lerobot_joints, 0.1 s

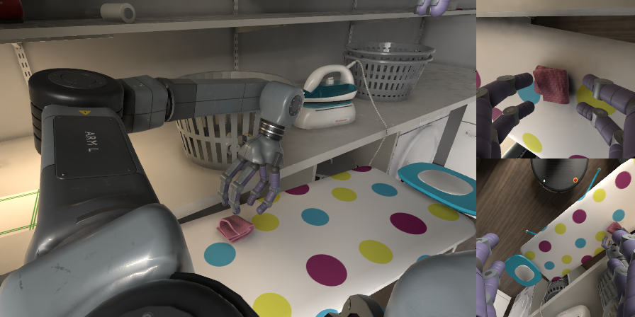R joints 158 28 -107 92 150 -106 -26, 451 -53 464, 0 0 -100, 0 100 0, 151, tips 22 -87 176, 22 87 176, -22 87 176, -22 -87 176. L joints 103 46 -111 81 -84 105 -10, 585 288 26, -31 28 -91, 67 -61 -42, 67, tips 22 46 176, 22 -40 175, -22 -40 175, -22 41 175. Torso joints 595. Camera 15 187 464, 86 17 -47, 19 -98 -1
{"right_j1.pos": 158.5, "right_j2.pos": 28.1, "right_j3.pos": -107.0, "right_j4.pos": 92.1, "right_j5.pos": 150.2, "right_j6.pos": -106.4, "right_j7.pos": -26.3, "right_grip.pos": 100, "right_thumb_x.pos": 22.1, "right_thumb_y.pos": -87.4, "right_thumb_z.pos": 176.0, "right_index_x.pos": 22.1, "right_index_y.pos": 87.2, "right_index_z.pos": 176.1, "right_middle_x.pos": -22.1, "right_middle_y.pos": 87.2, "right_middle_z.pos": 176.1, "right_ring_x.pos": -22.1, "right_ring_y.pos": -87.2, "right_ring_z.pos": 176.1, "left_j1.pos": 103.3, "left_j2.pos": 46.1, "left_j3.pos": -110.7, "left_j4.pos": 80.8, "left_j5.pos": -83.5, "left_j6.pos": 105.2, "left_j7.pos": -10.1, "left_grip.pos": 44, "left_thumb_x.pos": 22.0, "left_thumb_y.pos": 45.6, "left_thumb_z.pos": 175.9, "left_index_x.pos": 22.1, "left_index_y.pos": -40.1, "left_index_z.pos": 175.1, "left_middle_x.pos": -22.1, "left_middle_y.pos": -40.3, "left_middle_z.pos": 174.9, "left_ring_x.pos": -22.1, "left_ring_y.pos": 41.2, "left_ring_z.pos": 175.2, "t1.pos": 594.9}

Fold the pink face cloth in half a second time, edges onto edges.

{"right_j1.pos": 158.4, "right_j2.pos": 28.2, "right_j3.pos": -107.0, "right_j4.pos": 92.1, "right_j5.pos": 150.1, "right_j6.pos": -106.3, "right_j7.pos": -26.4, "right_grip.pos": 100, "right_thumb_x.pos": 22.1, "right_thumb_y.pos": -87.4, "right_thumb_z.pos": 176.0, "right_index_x.pos": 22.1, "right_index_y.pos": 87.2, "right_index_z.pos": 176.1, "right_middle_x.pos": -22.1, "right_middle_y.pos": 87.2, "right_middle_z.pos": 176.1, "right_ring_x.pos": -22.1, "right_ring_y.pos": -87.2, "right_ring_z.pos": 176.1, "left_j1.pos": 105.7, "left_j2.pos": 53.8, "left_j3.pos": -108.0, "left_j4.pos": 88.0, "left_j5.pos": -83.5, "left_j6.pos": 101.5, "left_j7.pos": -9.8, "left_grip.pos": 53, "left_thumb_x.pos": 22.0, "left_thumb_y.pos": 49.8, "left_thumb_z.pos": 175.9, "left_index_x.pos": 22.1, "left_index_y.pos": -49.7, "left_index_z.pos": 176.3, "left_middle_x.pos": -22.1, "left_middle_y.pos": -49.8, "left_middle_z.pos": 176.0, "left_ring_x.pos": -22.1, "left_ring_y.pos": 49.4, "left_ring_z.pos": 175.8, "t1.pos": 595.1}
